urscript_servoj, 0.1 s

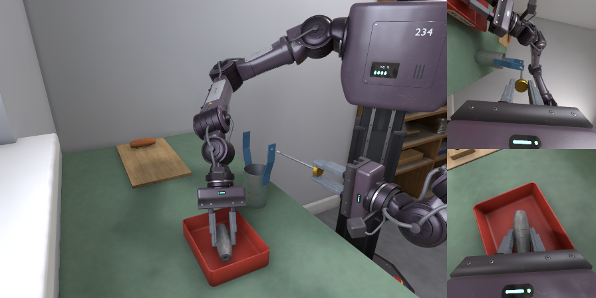R joints 28 64 -44 93 -42 -11 -116, 560 -309 804, 50 30 -81, 52 -86 0, 32. L joints 63 9 -72 51 -71 60 105, 460 -132 975, -50 -86 -1, 7 -6 100, 26. Torso joints 717. Base. Camera 1036 -80 1268, -82 -40 -41, -43 90 -1
servoj([0.4917, 1.1113, -0.7749, 1.6169, -0.7383, -0.1881, -2.0248]) # right
rq_move(180) # right
servoj([1.1050, 0.1532, -1.2599, 0.8847, -1.2377, 1.0555, 1.8308]) # left
rq_move(194) # left
set_torso([0.717])
set_base([0.000, 0.000, 0.0000])

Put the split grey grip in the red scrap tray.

servoj([0.4913, 1.1114, -0.7753, 1.6156, -0.7371, -0.1886, -2.0255]) # right
rq_move(130) # right
servoj([1.1049, 0.1528, -1.2603, 0.8841, -1.2375, 1.0568, 1.8306]) # left
rq_move(254) # left
set_base([0.000, 0.000, 0.0003])
